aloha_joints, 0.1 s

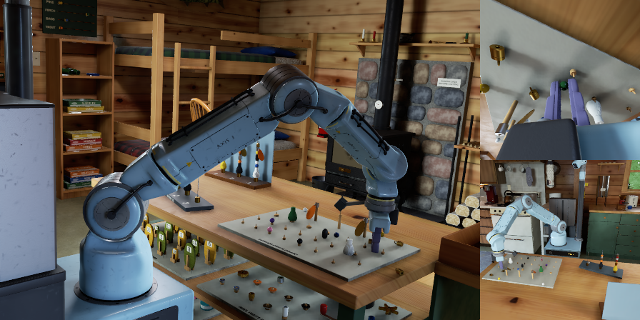R joints 38 49 22 81 -38 64 27, 602 -261 22, -1 0 -100, -82 -57 1, 12. Torso joints 465. Base. Camera -427 -871 432, 67 72 -19, 74 -67 6
[0.671, 0.859, 0.389, 1.410, -0.666, 1.117, 0.471, 0.17, 0.465, 0.000, 0.000, 0.000]

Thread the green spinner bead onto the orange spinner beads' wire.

[0.668, 0.837, 0.391, 1.412, -0.663, 1.138, 0.463, 0.13, 0.465, 0.000, 0.000, 0.000]
